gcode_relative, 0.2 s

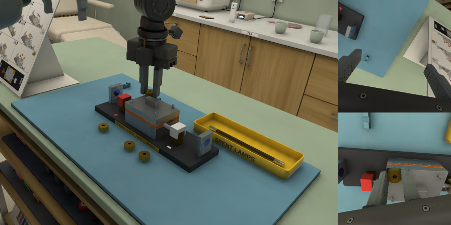R 629 -197 949, 0 0 -100, 4 -100 0, 23. L 626 70 1098, 0 0 -100, 0 100 0, 110. Camera 50 -554 1258, 78 40 -48, 49 -87 7

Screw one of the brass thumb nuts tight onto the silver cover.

T1 G91 G1 X0.0 Y0.0 Z0.0 A0.0 B0.0 C-25.1 S13.5
